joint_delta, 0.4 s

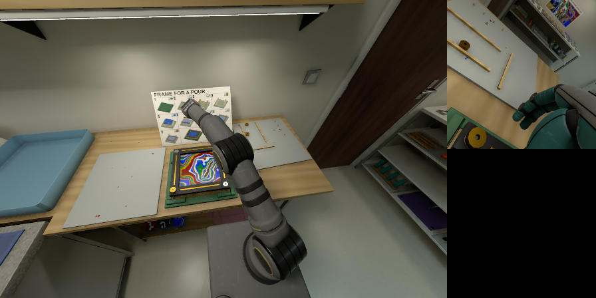R joints -25 47 -5 58 -27 97 126, 532 92 125, 0 0 -100, -23 -97 0, 37, tips 12 15 104, 20 64 105, 5 64 105. Torso joints 584. Base. Head -9 49. Camera 17 148 653, 65 -10 -75, -15 -99 0

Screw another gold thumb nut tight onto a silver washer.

R502499500502500498498501t500500500i500500500m500500500 B510448497 E500499
